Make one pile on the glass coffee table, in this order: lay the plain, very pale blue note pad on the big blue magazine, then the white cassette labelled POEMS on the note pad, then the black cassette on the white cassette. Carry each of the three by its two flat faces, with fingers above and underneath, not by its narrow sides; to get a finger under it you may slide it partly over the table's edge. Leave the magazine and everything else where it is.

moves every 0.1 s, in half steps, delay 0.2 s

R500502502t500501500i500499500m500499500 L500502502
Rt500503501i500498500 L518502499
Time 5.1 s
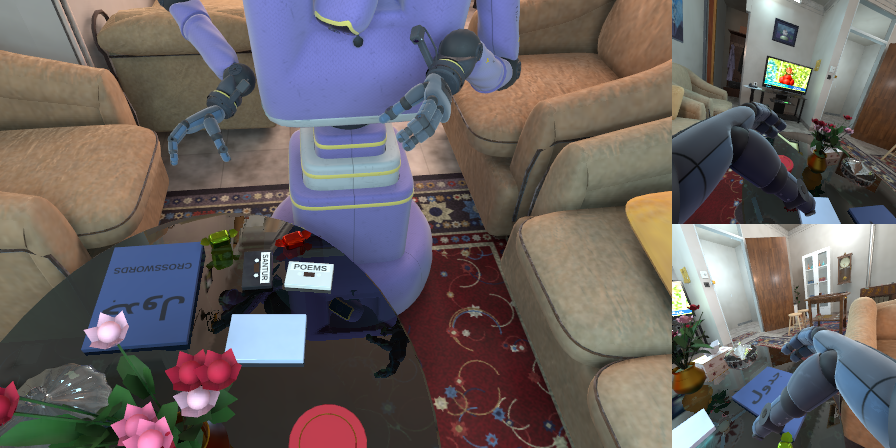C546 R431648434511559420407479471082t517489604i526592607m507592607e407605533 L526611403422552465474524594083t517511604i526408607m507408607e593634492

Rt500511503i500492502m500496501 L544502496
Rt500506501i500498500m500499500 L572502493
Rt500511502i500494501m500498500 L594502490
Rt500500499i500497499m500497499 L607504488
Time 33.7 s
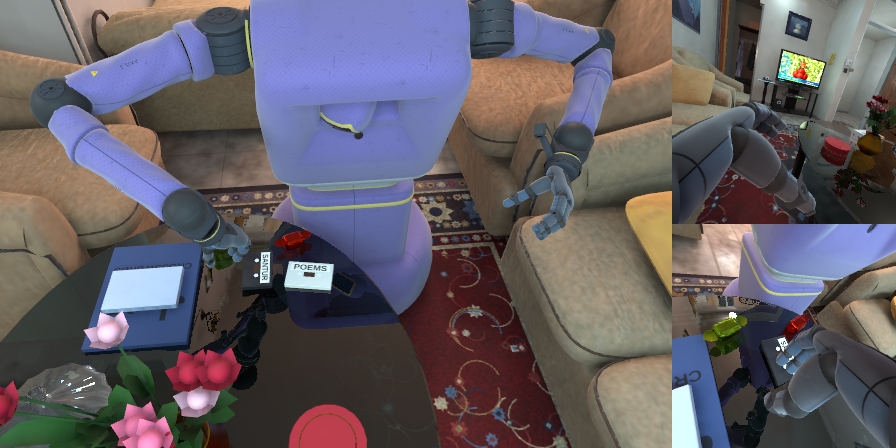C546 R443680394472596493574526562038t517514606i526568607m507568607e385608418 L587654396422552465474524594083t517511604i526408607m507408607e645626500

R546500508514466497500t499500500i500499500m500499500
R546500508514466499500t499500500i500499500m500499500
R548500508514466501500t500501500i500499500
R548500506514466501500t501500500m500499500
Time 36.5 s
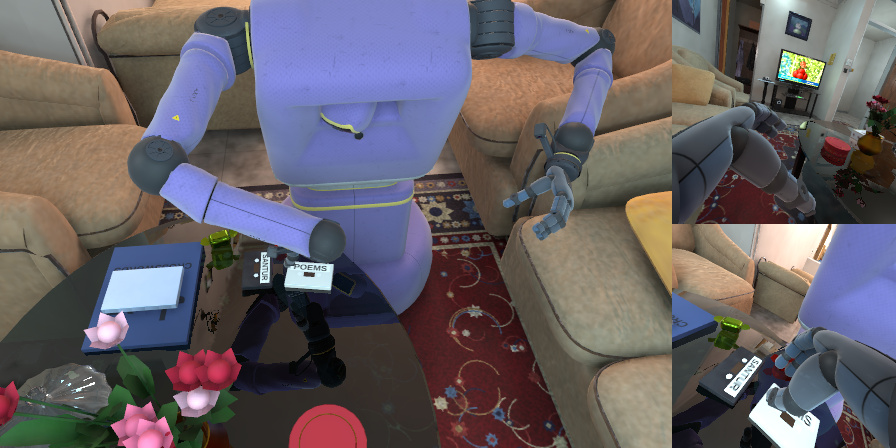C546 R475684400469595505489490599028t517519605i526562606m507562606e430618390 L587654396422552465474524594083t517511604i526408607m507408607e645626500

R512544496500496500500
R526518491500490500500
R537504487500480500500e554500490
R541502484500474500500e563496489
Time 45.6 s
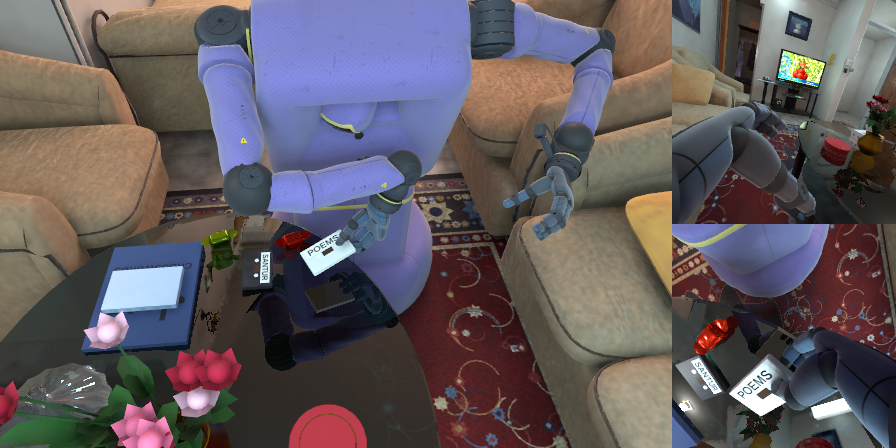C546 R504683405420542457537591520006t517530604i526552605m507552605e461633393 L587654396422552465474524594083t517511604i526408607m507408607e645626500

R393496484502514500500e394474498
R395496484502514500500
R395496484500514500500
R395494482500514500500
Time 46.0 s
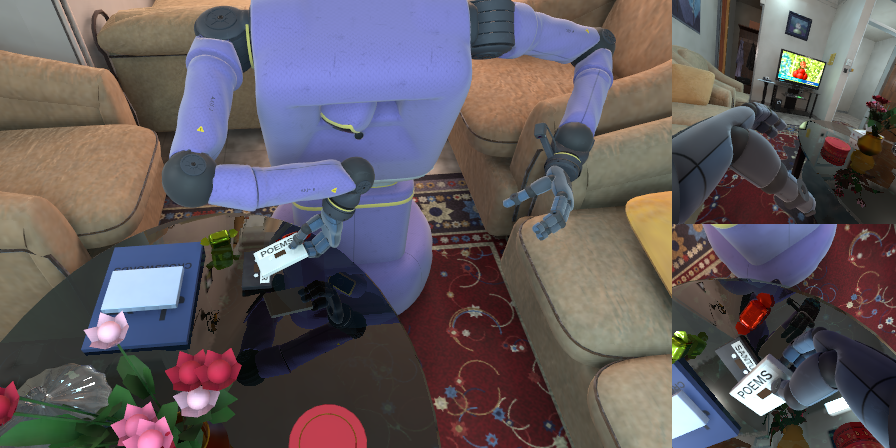C546 R477682401416542466539591516006t517530604i526551605m507552605e439624389 L587654396422552465474524594083t517511604i526408607m507408607e645626500

R393494482500514500500
R393496484500514502500
R395496484500512502500
R395496484500512500500e412466556
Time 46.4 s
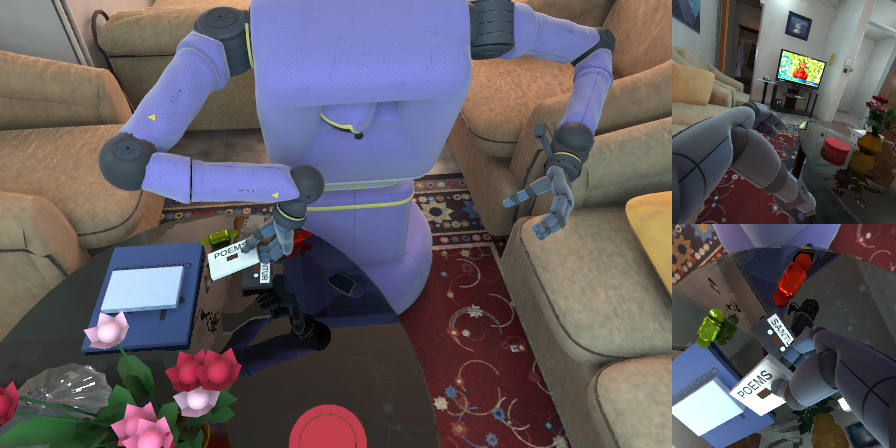C546 R454680397413542476541591512006t517530604i526551605m507552605e415619395 L587654396422552465474524594083t517511604i526408607m507408607e645626500

R395494484500514500500
R395494482500514500500t504531484i500481490m500491497
R395498482500512500500
R400502486500512500500
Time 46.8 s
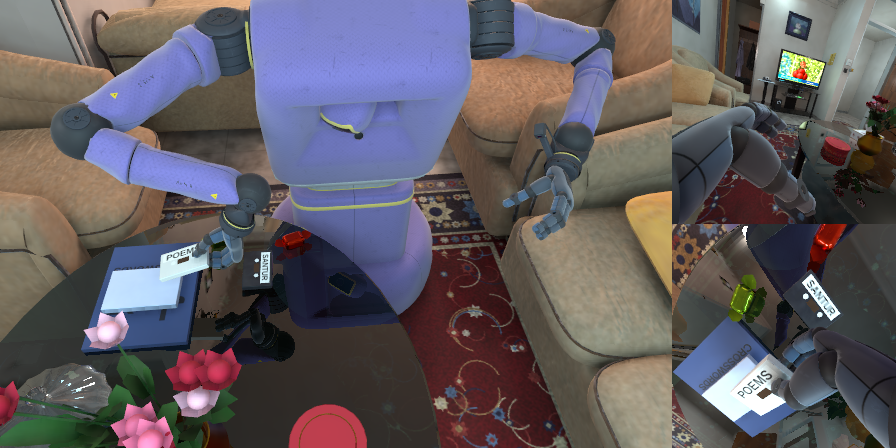C546 R430679394411542485541591508006t517530604i526551605m507551605e394612408 L587654396422552465474524594083t517511604i526408607m507408607e645626500

R428522489500508500500
R458540492498504502500
R480536499500502502500
R494518502
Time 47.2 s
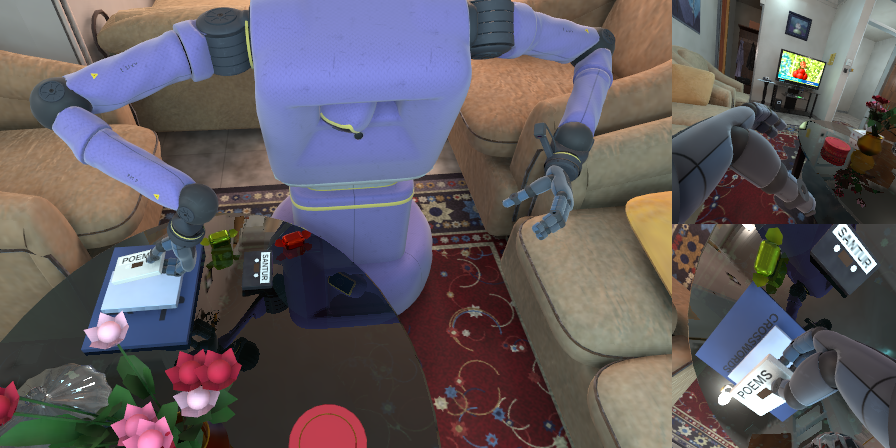C546 R410680390410542492542591504006t517530604i526552606m507552606e383610422 L587654396422552465474524594083t517511604i526408607m507408607e645626500

hold
hold
hold
hold
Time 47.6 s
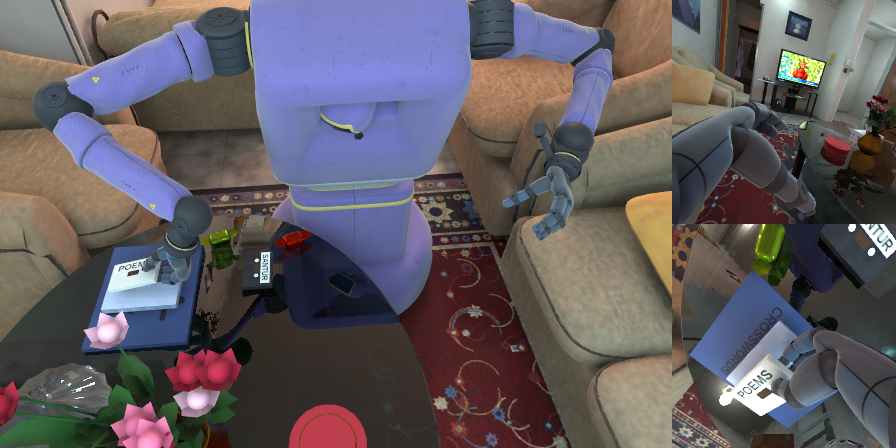C546 R407685390409542493541591504006t517530604i526552606m507552606e383611422 L587654396422552465474524594083t517511604i526408607m507408607e645627500

hold
R502502500
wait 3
R506516502500502494500
R510528500500502488500
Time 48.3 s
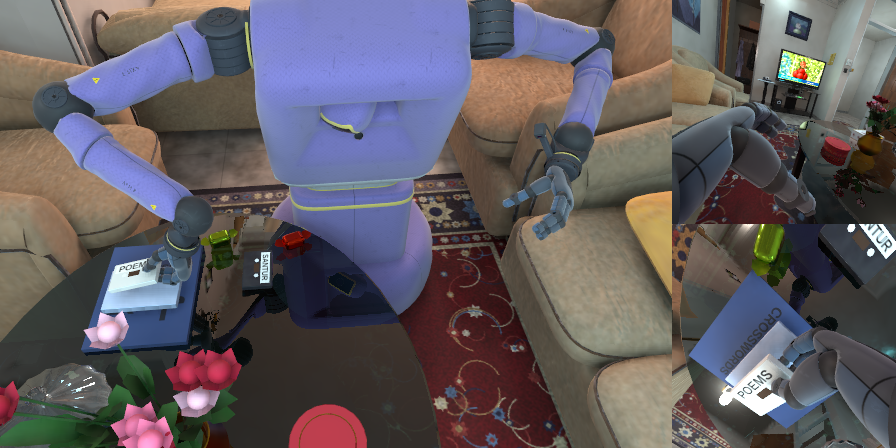C546 R408685390409542493541591504006t517530604i526552606m507552606e383611422 L587654396422552465474524594083t517511604i526408607m507408607e645626500

R508526500501502484500e500498500
R504516500501502482500t504528485i500481490
R498508500501500478500t503524488i500484492m500493497
R496506502501500476500t502517493i500489495m500495498
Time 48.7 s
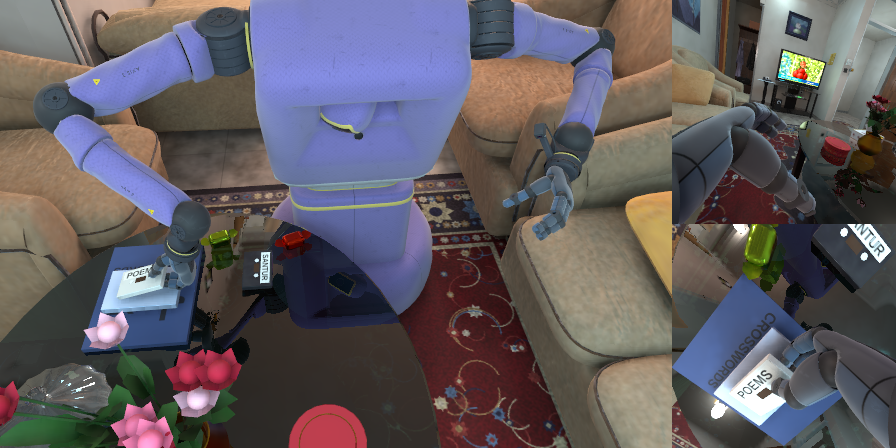C546 R409690390414550495550587504006t517530604i526552606m507552606e383612422 L587654396422552465474524594083t517511604i526408607m507408607e645626500

R494506502501500478500t500506498i500496498m500498499
R496506502501500478500t500499500i500500499m500500499
R498504502501500476500t500498500i500500499m500500499
R500502502501500476500t500498500
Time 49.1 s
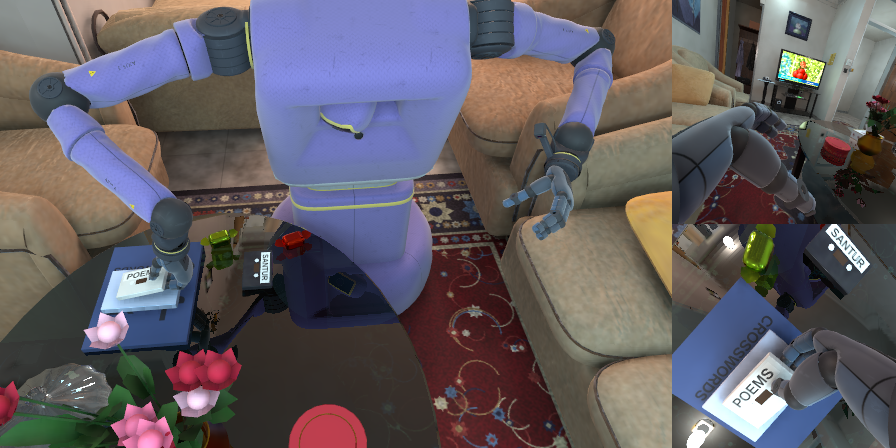C546 R409691390423563495563577504009t517530604i526555606m507555606e379610427 L587654396422552465474524594083t517511604i526408607m507408607e645626500

R500500502501500476500t500498500i500500499m500500499
R502500502503500476500t500498500i500501499m500501499
R502500502503500476500t500498500i500501499m500501499
R502500500501500476500t500495501i500504500m500504500
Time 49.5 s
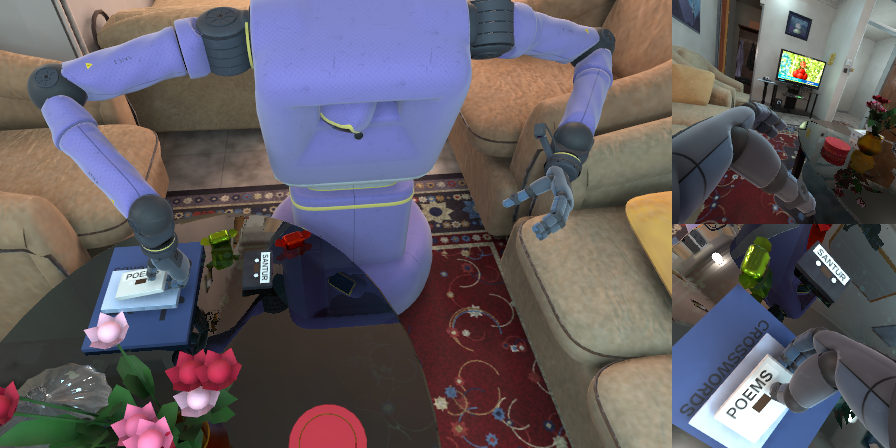C546 R409691390435576496576565505015t517526604i526557606m507557606e376609433 L587654396422552465474524594083t517511604i526408607m507408607e645626500

R504500500501502478500t500494501i500504500m500504500
R504500502501502482500t501492501i500507500m500507500
R506500502501500486500t500495500i500504500m500504500
R508500502t500495500i500503500m500503500
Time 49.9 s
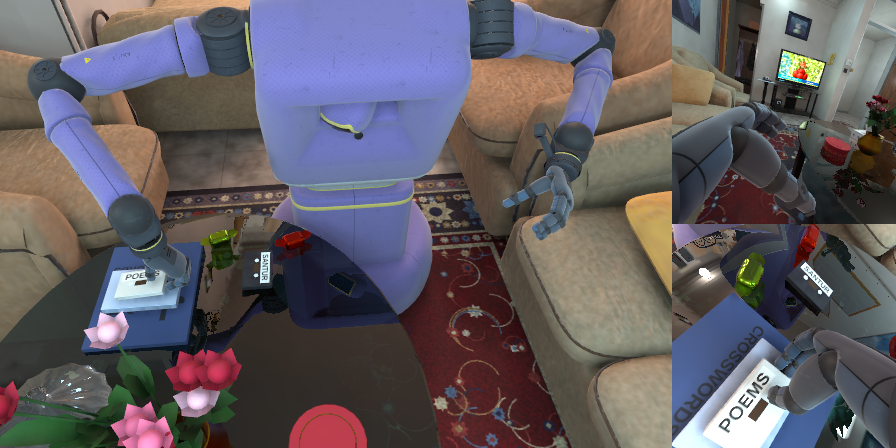C546 R410691390449586497586551505025t517520605i526561606m507561606e374609438 L587654396422552465474524594083t517511604i526408607m507408607e645626500

R508500502500500498500t500498500i500501501m500501501
R506500502t500498500
R504500502i500501500m500501500
hold
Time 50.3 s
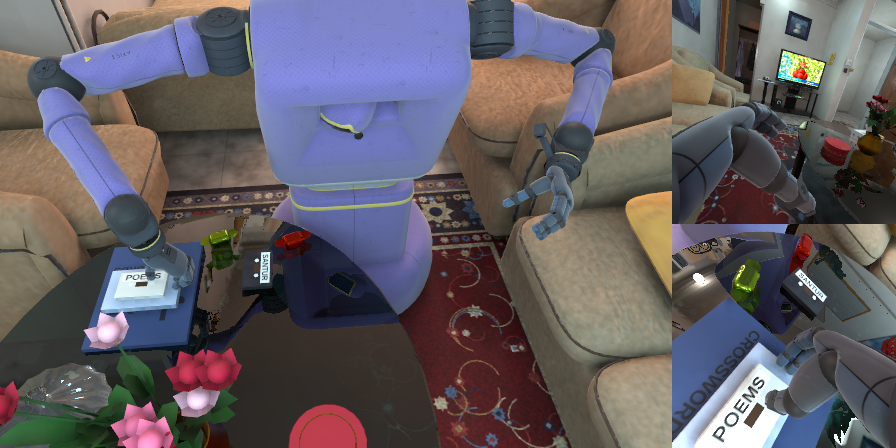C546 R412691390453588497588547506034t517516605i526565606m507565606e374608439 L587654396422552465474524594083t517511604i526408607m507408607e645626500

hold
hold
R504474502
R510446502502500498500t500501500
R532442511506498490500i500499500m500499500
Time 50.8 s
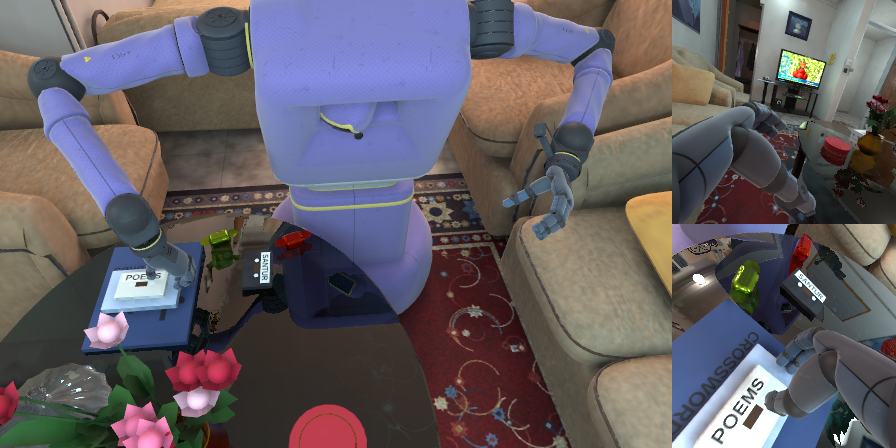C546 R412691390453588497588547506035t517515605i526566606m507566606e374608439 L587654396422552465474524594083t517511604i526408607m507408607e645626500

R557454522513496481500i500500501m500500501
R571472531517494473500t500505500i500497500m500499500
R579492533519494471500t500500501i500500501m500501500
R581502535521494471500t500505499i500496499m500497499e513504465
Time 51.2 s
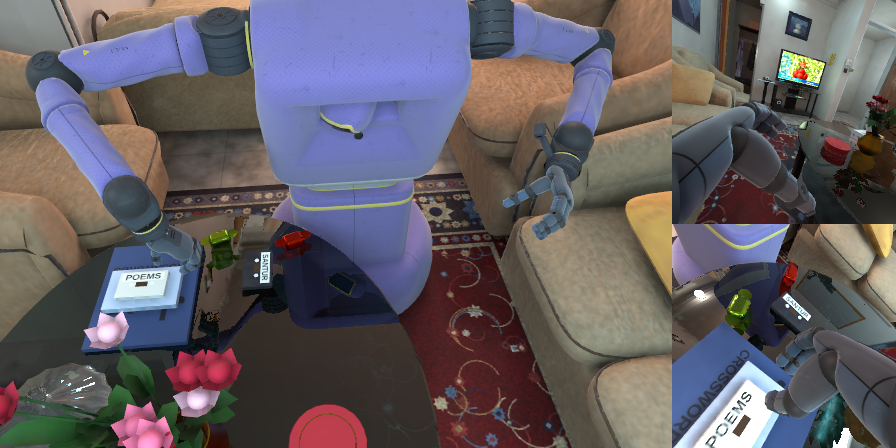C546 R420680392460592501591540509034t517515605i526565606m507565606e373607440 L587654396422552465474524594083t517511604i526408607m507408607e645626500

R579502533523492471500t500499500i500499500m500499500e516504461
R579502533523490471500t500505499i500496499m500498499e520512457
R579504533523490471500t500499500i500501500m500501500e522518455
R571504531521490475500t500504500i500497500m500499500e524518457
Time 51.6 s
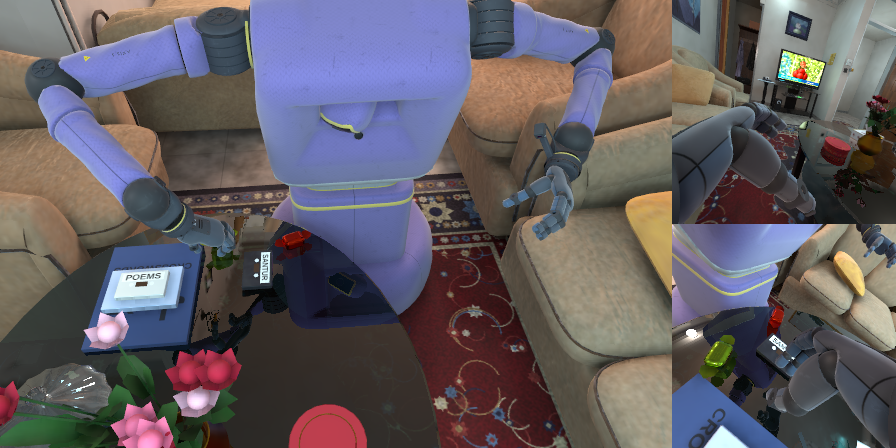C546 R438679400481597514597516519029t517519605i526563606m507563606e376608434 L587654396422552465474524594083t517511604i526408607m507408607e645626500

R561502527519490479500t501509499i500493499m500497500
R539502518513494485500t501513497i500490498m500495499
R518504509506498492500t500496501i500501501m500501501
Ri500503501m500503501
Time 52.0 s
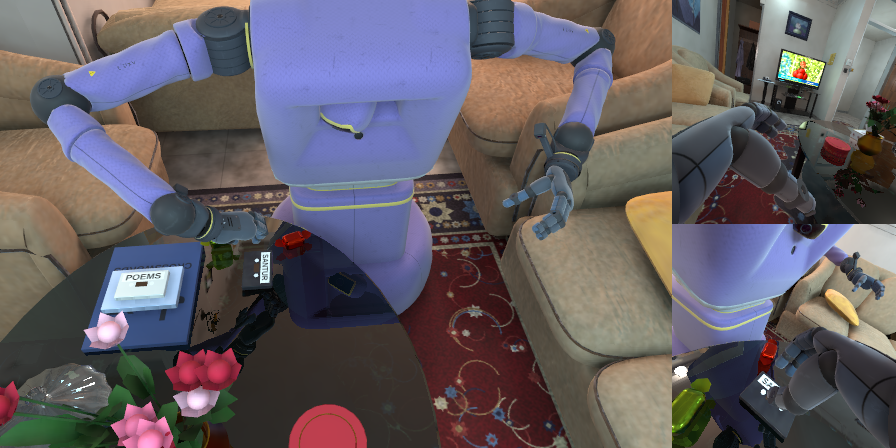C546 R452679406496596528596496527026t517521605i526562606m507562606e381611425 L587654396422552465474524594083t517511604i526408607m507408607e645626500

hold
hold
hold
hold
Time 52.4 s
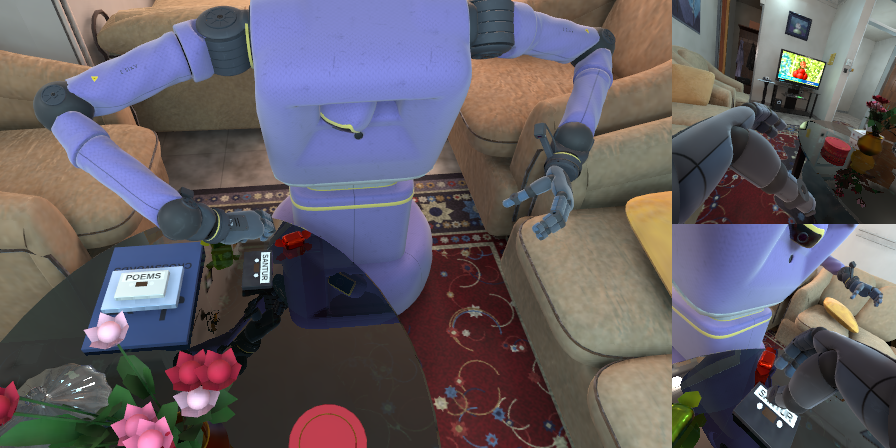C546 R456679408500595532595490529025t517520606i526561606m507561606e382613424 L587654396422552465474524594083t517511604i526408607m507408607e645626500

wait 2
R495516524
R492534546
R492554558
R494566556
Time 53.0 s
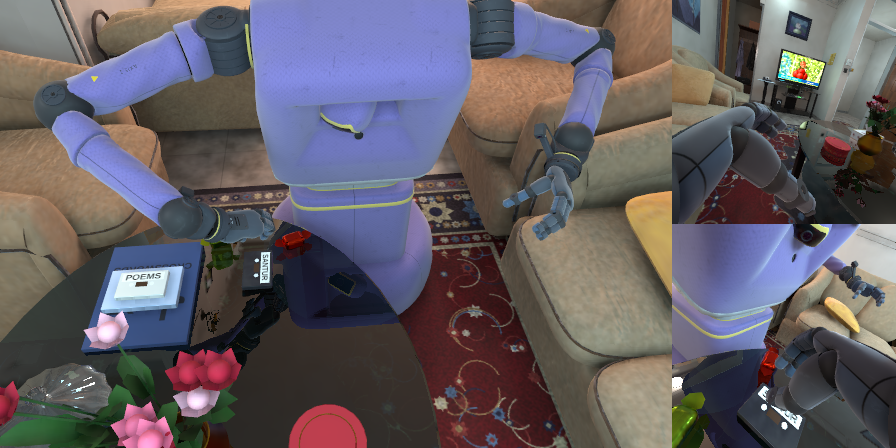C546 R455682411500595532595490528027t517519606i526561606m507561606e381613425 L587654396422552465474524594083t517511604i526408607m507408607e645626500

R497570536
R498566512500498500500e515522481
R496542488500494500500
R493518474500488500500
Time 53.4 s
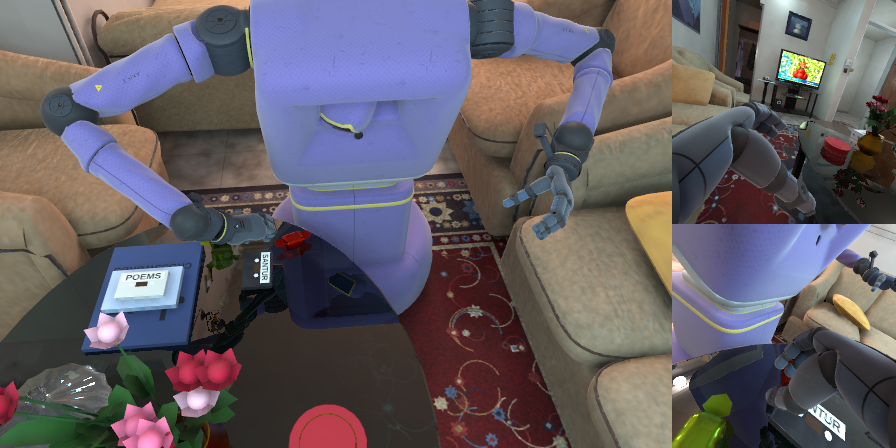C546 R454694420500595532595490528027t517519606i526561606m507561606e380618428 L587654396422552465474524594083t517511604i526408607m507408607e645626500

R487504469500480500500
R483502467498472500500
R482500461498466500500
R484500457500464500500
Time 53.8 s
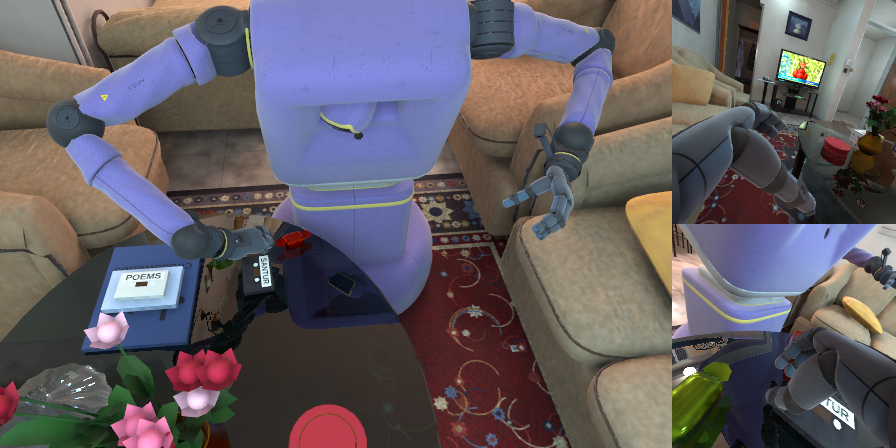C546 R452699415496595532591490540027t517519606i526561606m507561606e384620422 L587654396422552465474524594083t517511604i526408607m507408607e645627500

R486502455500464500500
R490502456500462500500
R494502454500462502500e548500452
R496500452500462502500e552500452
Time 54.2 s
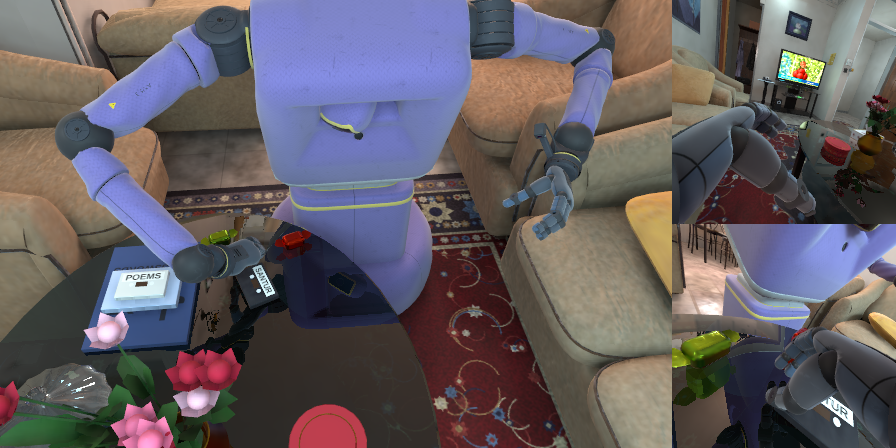C546 R448699405488595530577490563027t517519606i526561606m507561607e390622415 L587654396422552465474524594083t517511604i526408607m507408607e645627500

R500500452500462500500e552502456
R504502452498464500500e554504458
R508502454498464500500
R512500454500462500500
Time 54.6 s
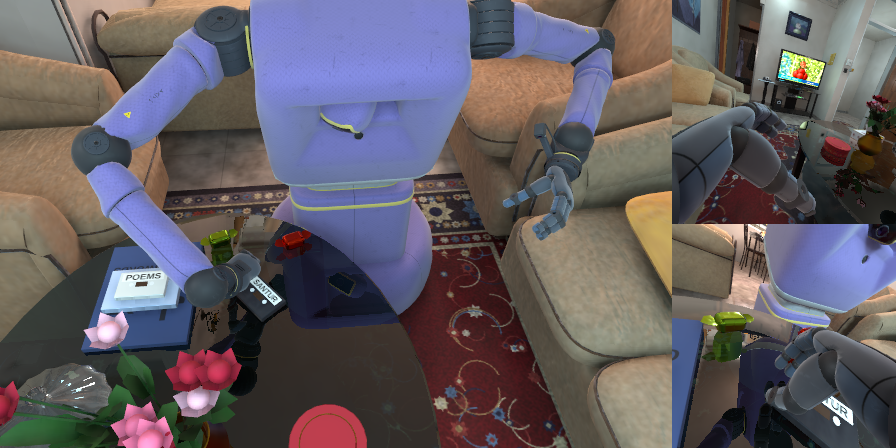C546 R448699395481595526559490580027t517519606i526561606m507561606e401623405 L587654396422552465474524594083t517511604i526408607m507408607e645627500

R518500455500462500500
R522502455500464500500
R524502457498464500500
R528502459498462500500
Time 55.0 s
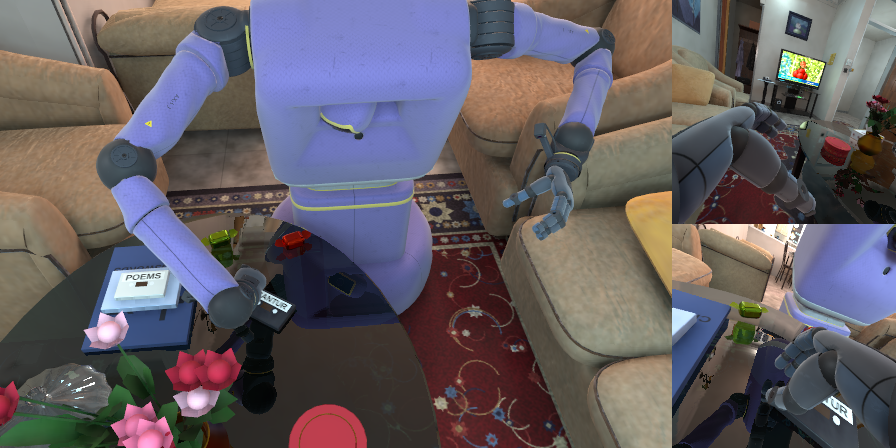C546 R451699384474595519531490595027t517519606i526561607m507561607e414624397 L587654396422552465474524594083t517511604i526408607m507408607e645627500

R532500461500462500500e577500477
R536500463500462502500e579498481
R537500468498464500500e575502485
R539502470498464500500
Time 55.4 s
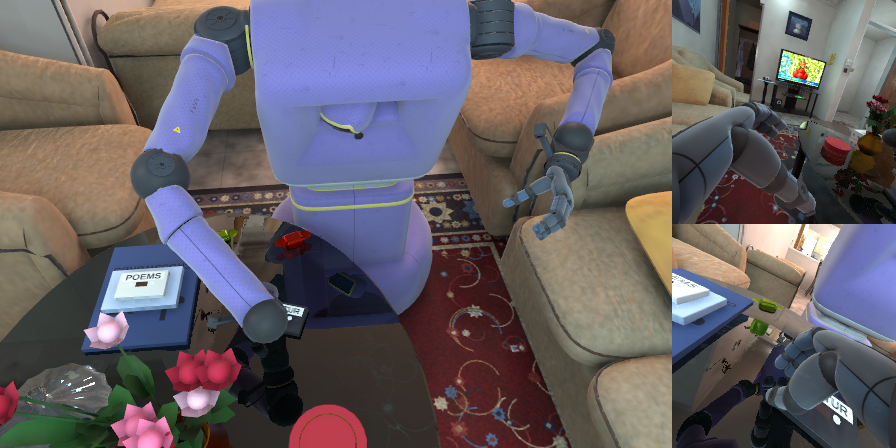C546 R457699374470595511503490599027t517519606i526561607m507561607e429625392 L587654396422552465474524594083t517511604i526408607m507408607e645627500

R545500472498462500500
R549502476500462500500
R549502480500462500500
R551500484500464500500
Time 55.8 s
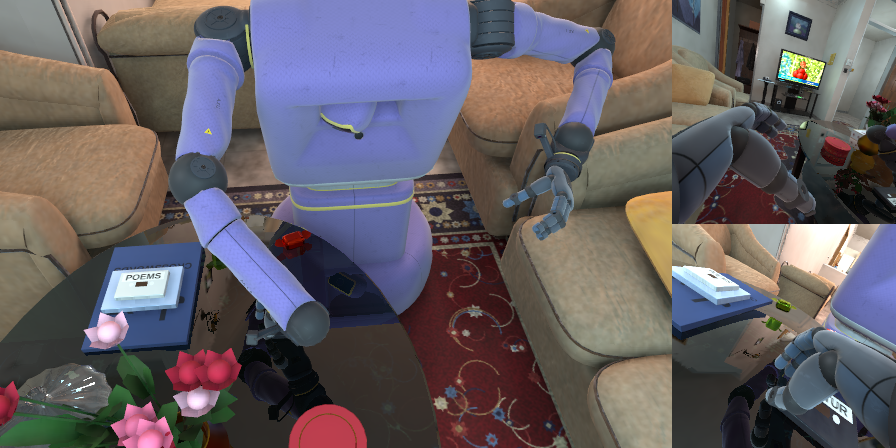C546 R467699367468595501474490596027t517519606i526561607m507561607e445625389 L587654396422552465474524594083t517511604i526408607m507408607e645626500

R555500488498464500500
R556502494498462500500
R560502500500462500500e555512514
R564500507500464500500e551518518
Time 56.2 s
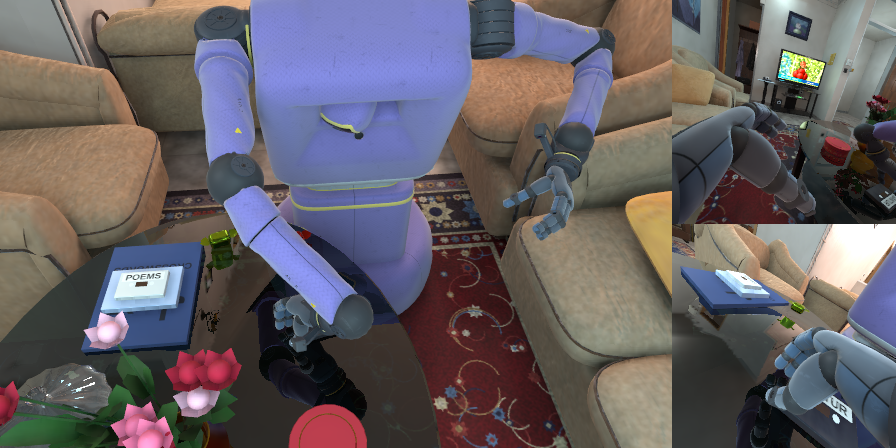C546 R477699363469595494452490587027t517519606i526561607m507561607e459627391 L587654396422552465474524594083t517511604i526408607m507408607e645626500

R569500517500464500500e547518522
R571500525500464498500e545518524
R567502531500470498500e539520524
R557502532498478500500e533522521
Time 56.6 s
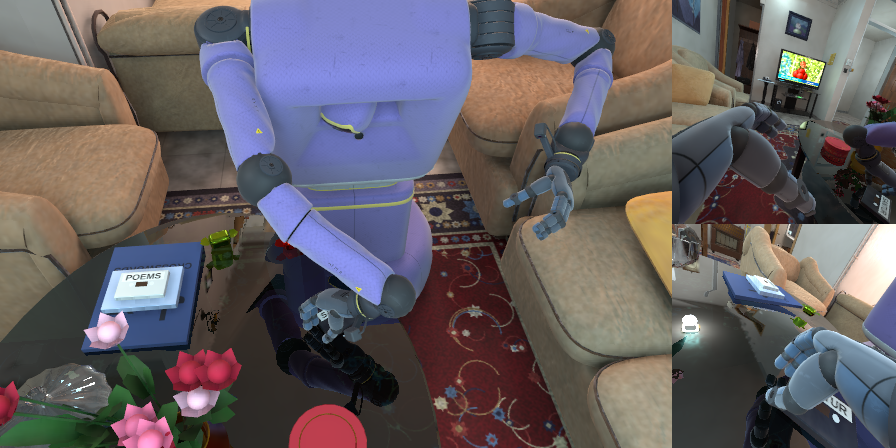C546 R491699364472595485429490570027t517519606i526561607m507561607e470630394 L587654396422552465474524594083t517511604i526408607m507408607e645626500

R543502530498484500500e525516517
R529500525500490500500
R517500519
R508500510500498500500
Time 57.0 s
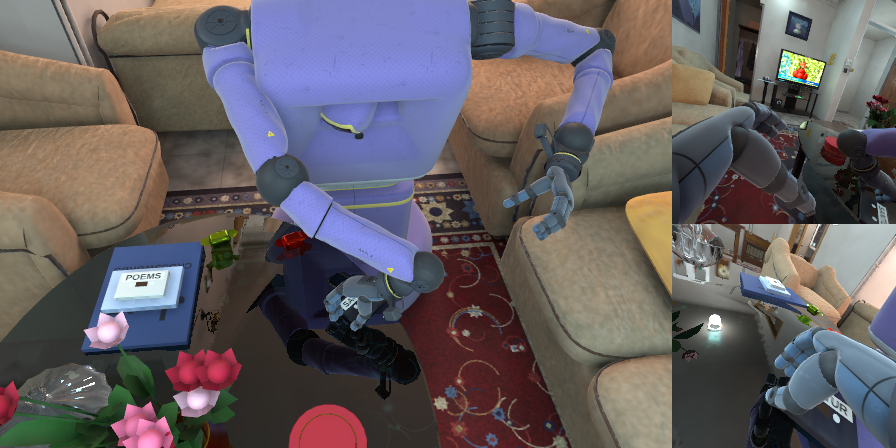C546 R504699370475595480418490556027t517519606i526561607m507561607e477634399 L587654396422552465474524594083t517511604i526408607m507408607e645627500

R502500504
hold
hold
hold
R509502512500498500500
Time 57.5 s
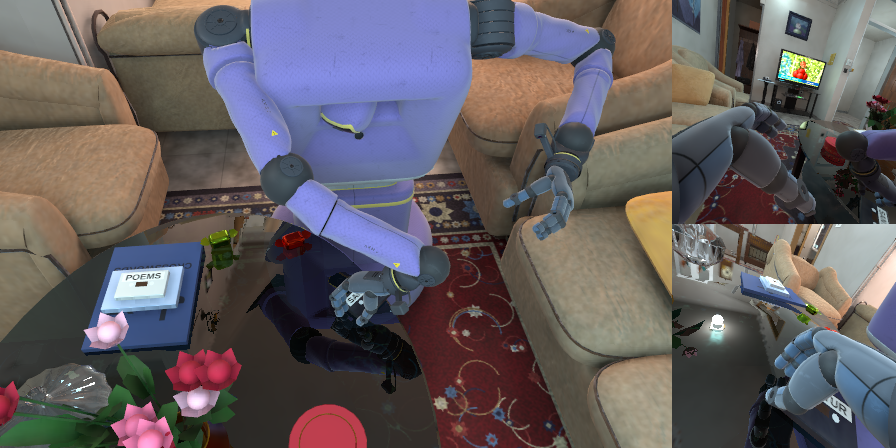C546 R507699373476595480416490554027t517519606i526561607m507561607e479634400 L587654396422552465474524594083t517511604i526408607m507408607e645626500

R519502523
R519500525498498500500
R513496519
R504476508500498498500e496476488
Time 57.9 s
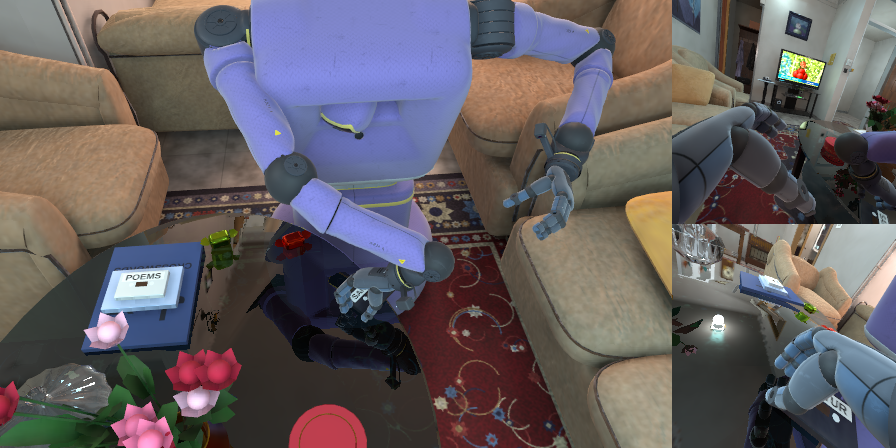C546 R510699376476595479416490553027t517519606i526561607m507561607e481635401 L587654396422552465474524594083t517511604i526408607m507408607e645626500

R496454500500500498500i500501500m500501500e485456473
R498452502496512492500e477460471
R505464512495524484500t500499500
R509478518493530480500
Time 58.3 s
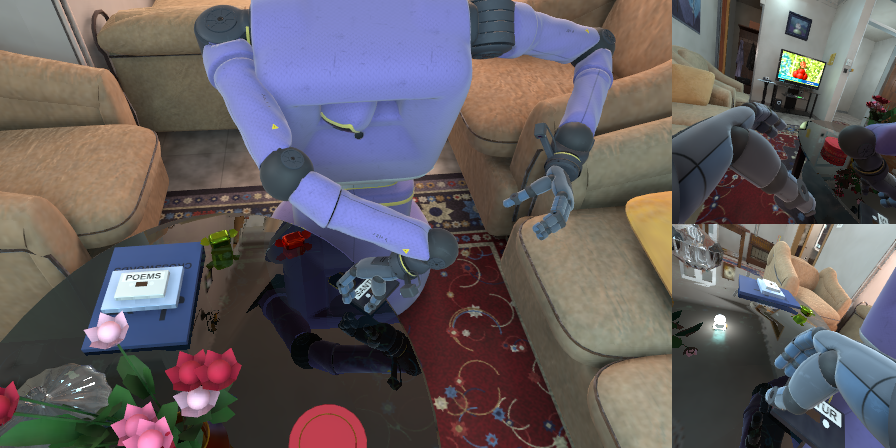C546 R511693377477595478416492553027t517519606i526562607m507562607e480630398 L587654396422552465474524594083t517511604i526408607m507408607e645626500

R509492520491530480500t500498500i500501500m500501500
R511500520489530480500
R511500520489530482500i500501500m500501500
R511500522487530481500
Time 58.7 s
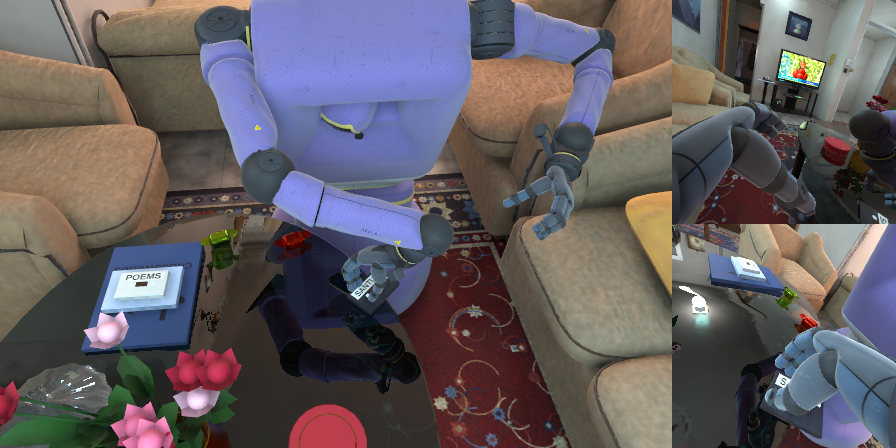C546 R514688380487596476429508570029t517518606i526563607m507563607e472628394 L587654396422552465474524594083t517511604i526408607m507408607e645627500

R511500522485530481500i500501500m500501500
R511500520485530483500
R511500520483530485500t500499500i500501500m500501500
R513500523483528485500
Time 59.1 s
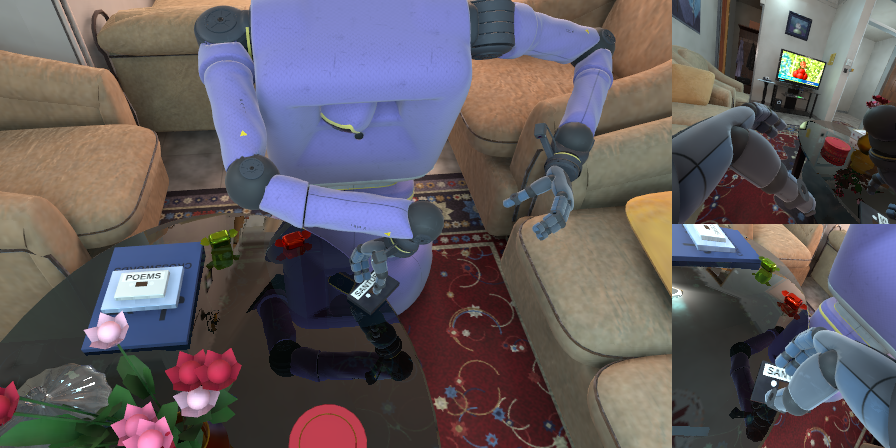C546 R517688385493595468449524583031t517517606i526564607m507564607e466630393 L587654396422552465474524594083t517511604i526408607m507408607e645627500

R513502523481528485500t500498500i500501500m500501500
R513502523481530487500
R513500523481530487500i500501500m500501500e492500500
R515500523478528489500
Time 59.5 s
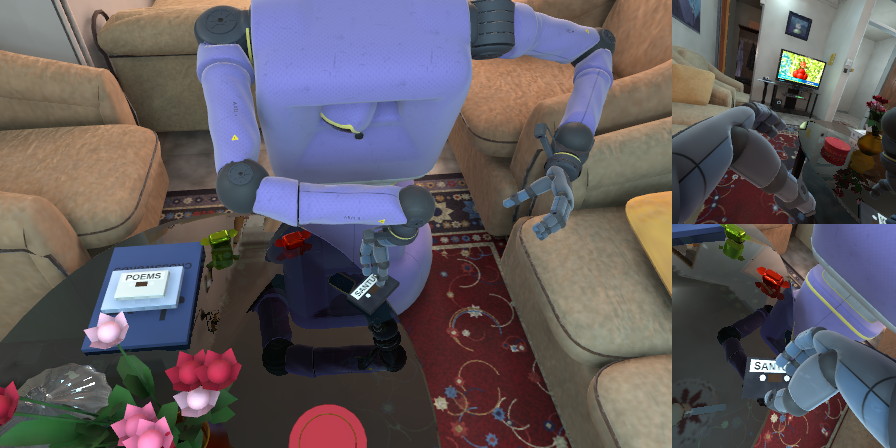C546 R520688389495590456472541587033t517516606i526565607m507565607e462632393 L587654396422552465474524594083t517511604i526408607m507408607e645626500

R513500523476528491500t500499500i500501500m500501500
R515502523476528493500i500501500m500501500
R515500523476530495500t500498500i500501500m500501500
R515500523476530497500i500501500m500501500
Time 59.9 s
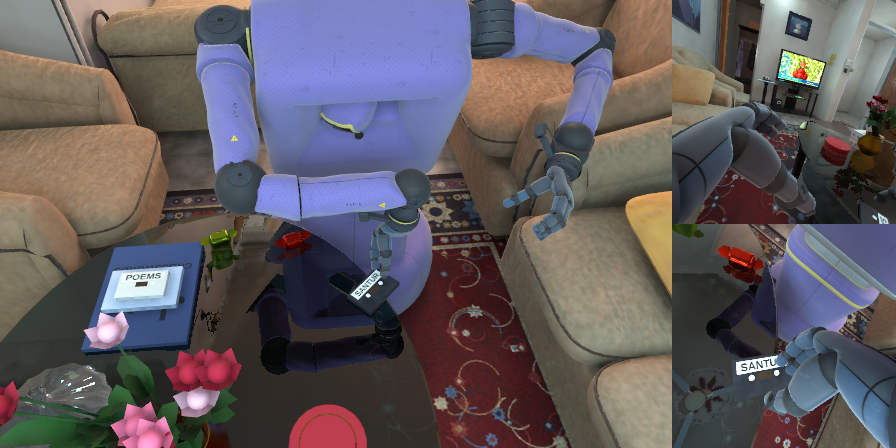C546 R523687393490582443495556582035t517515606i526566607m507566607e461633393 L587654396422552465474524594083t517511604i526408607m507408607e645626500

R515502523476528497500i500501500m500501500e523528517
R517502523476528499500i500501500m500501500e529532521
R517502523476528501500t500499500i500501500m500501500
R515508521476528503500
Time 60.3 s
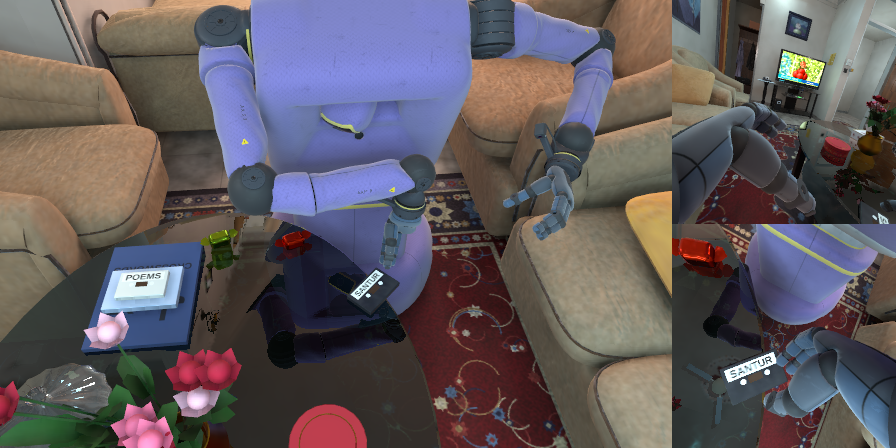C546 R526687397480572434511569572038t517513606i526567607m507567607e465636396 L587654396422552465474524594083t517511604i526408607m507408607e645626500

R513516519476528505500i500501500m500501500e539520528
R511528514476528507500e536540540
R509542512476528507500e534544545
R508554506478526509500e532544549
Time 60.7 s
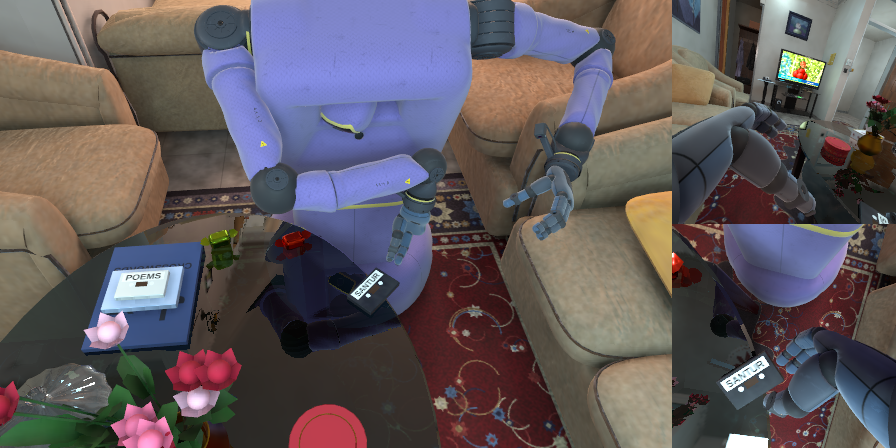C546 R529689401463559428523581554039t517513606i526568607m507568607e474640401 L587654396422552465474524594083t517511604i526408607m507408607e645627500

R506558504480524509500e530542553
R502542502488516505500e518532539
R500520502494506502500e507516520
Re502506508
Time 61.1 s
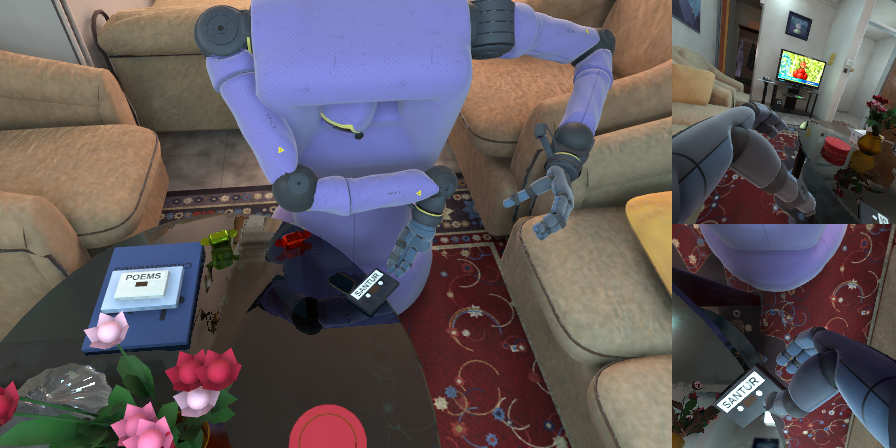C546 R531700403443542430526591533040t517513606i526568607m507568607e481650412 L587654396422552465474524594083t517511604i526408607m507408607e645627500

R498502502500500500500
hold
hold
R489502488500502500500t500501500i500499500
R479504475500504500500t501507499i500495499m500497500
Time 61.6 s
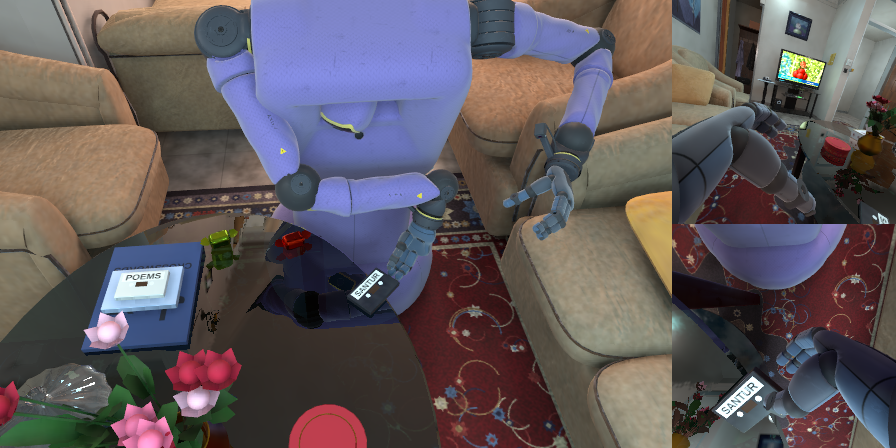C546 R531701403442541430526591531040t517513606i526568607m507568607e482653415 L587654396422552465474524594083t517511604i526408607m507408607e645626500

R473506469500504500500t500505500i500495500m500495500
R475504473500504500500t501510498i500493498m500496499
R485502483t501522494i500485495m500492498
Rt500504499i500496499m500498500
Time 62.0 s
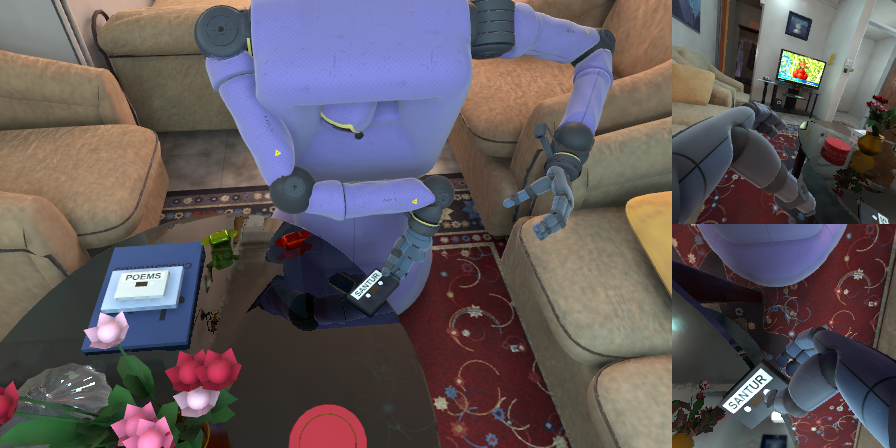C546 R527702398440541431527591531032t517517606i526565606m507565606e479653413 L587654396422552465474524594083t517511604i526408607m507408607e645627500

Rt499492501i500503501m500503501
Rt499492503i500503502m500504502
Rt500495502i500500501m500500501
Rt500502501i500496501m500496501
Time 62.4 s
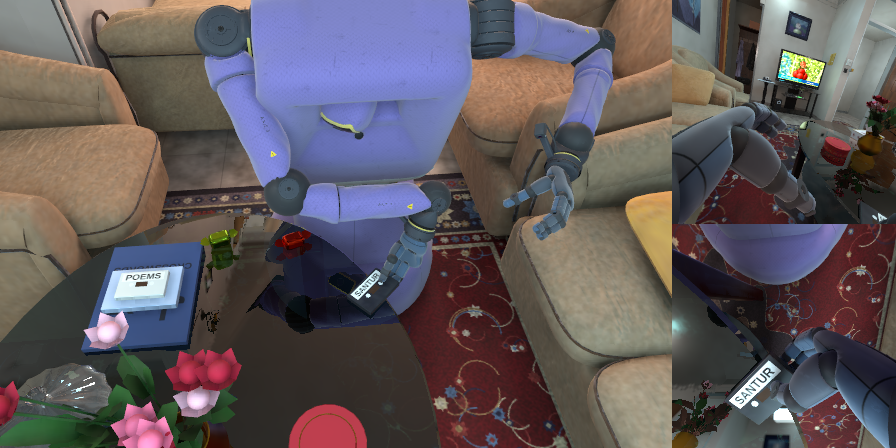C546 R525702396439541432527591531015t517528603i526559605m507559605e477652411 L587654396422552465474524594083t517511604i526408607m507408607e645626500

Rt501507499i500495499m500497500
Rt500502500i500498500m500498500
Ri500499500m500499500
Ri500499500
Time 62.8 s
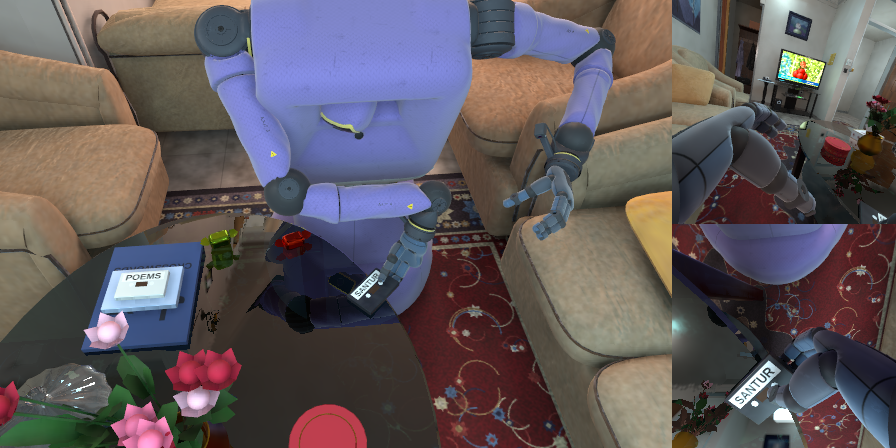C546 R525702396439541432527591531019t517523606i526558607m507558607e477652412 L587654396422552465474524594083t517511604i526408607m507408607e645626500

Rt500506499i500495499m500498500
Rt500502500i500497500m500497500
Rt500508498i500495498m500497499
Rt500502500i500497500m500497500
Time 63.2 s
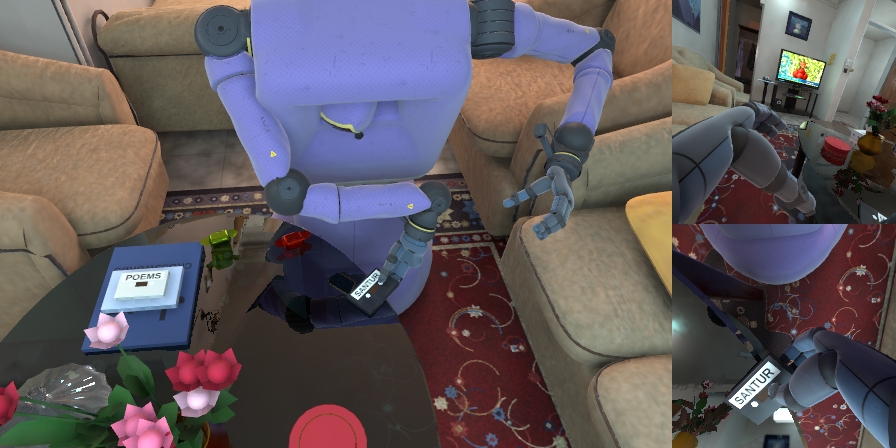C546 R525702396439541432527591531014t517526605i526556606m507556606e477652412 L587654396422552465474524594083t517511604i526408607m507408607e645626500

Rt501508498i500494498m500497499
Rt502518494i500487495m500494498
Rt503525489i500484492m500492496
Rt503526488i500482491m500491496
Rt504529485i500479489m500489495
R498498502i500479488
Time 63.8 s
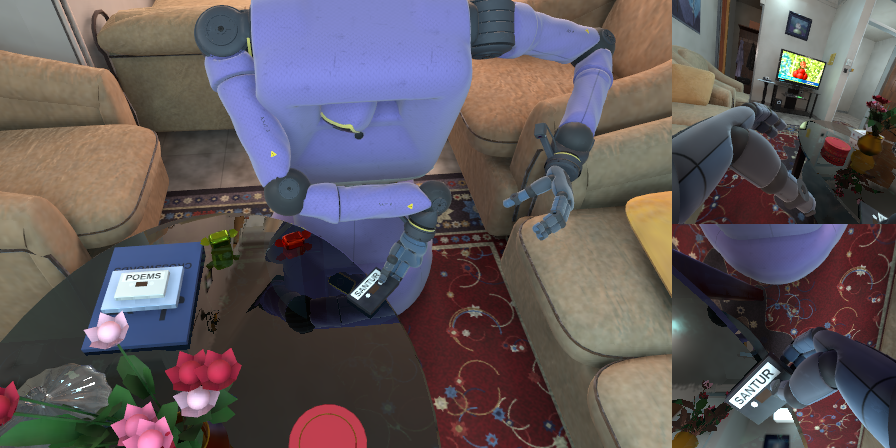C546 R525702396439541432527591531008t517530605i526553606m507553606e477652412 L587654396422552465474524594083t517511604i526408607m507408607e645626500

R498484502t504530484i500477488m500487495
R498466500
R494442500
R486426499500504498500e490462462
R458434498500510500500t504532483e470440441
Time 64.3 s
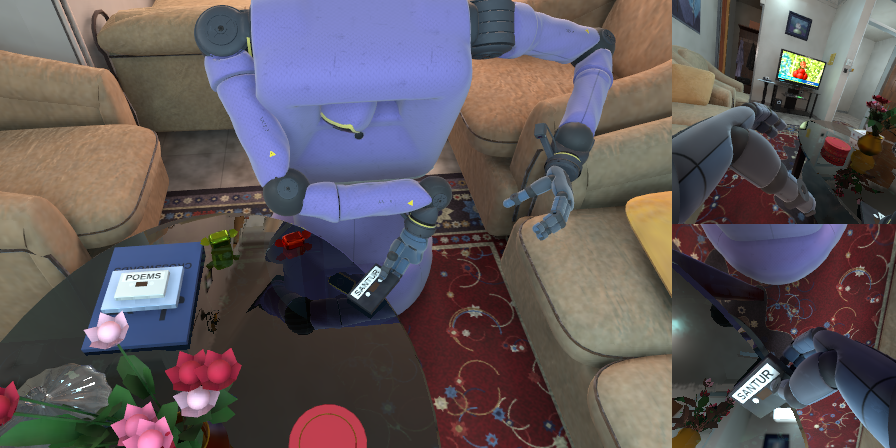C546 R525698396439541432527591531006t517530605i526552606m507552606e477651410 L587654396422552465474524594083t517511604i526408607m507408607e645626500

R426452495500514502500e447436436
R406472494500518500500e426450447
R396488494500520500500e416456456
R394494494500522500500e416448460
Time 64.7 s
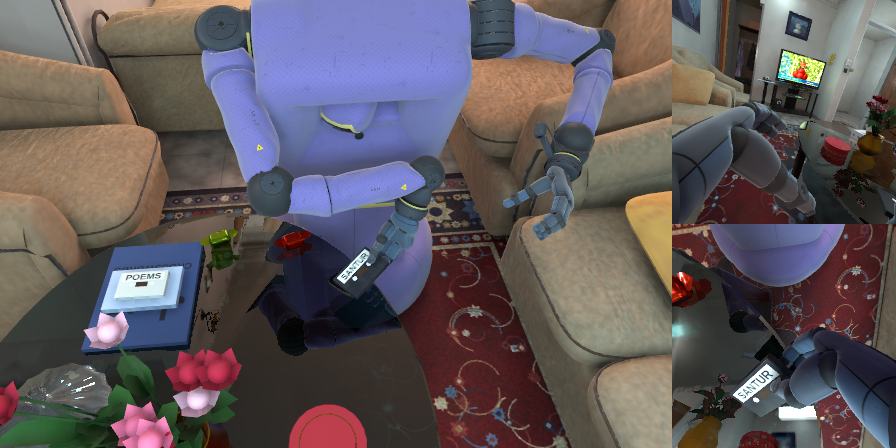C546 R519685396437541435529591530006t517530605i526552606m507552606e470641400 L587654396422552465474524594083t517511604i526408607m507408607e645627500

R394494494500522502500e417436465
R394492494500520502500e417430473
R394492494502520500500e419424479
R394494494502522500500e418424487
